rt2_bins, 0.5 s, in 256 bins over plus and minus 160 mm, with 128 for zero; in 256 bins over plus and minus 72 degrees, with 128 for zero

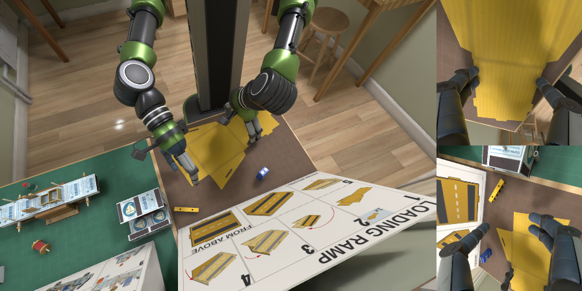R 544 -249 873, 41 12 -90, -79 -45 -42, 65, tips 0 -42 146, 12 41 147, -12 41 147. L 421 -62 816, 1 1 -100, -90 -43 -1, 96, tips 0 55 146, 12 -58 147, -12 -59 147. Base. Camera 733 -212 1372, -43 11 -90, 24 97 0

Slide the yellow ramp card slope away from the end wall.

0 128 128 128 128 128 128 122 128 128 128 128 128 128 128 128 128 94 114 128 127 128 170 99 128 126 128 128 130 129 128 130 129 128 128 128
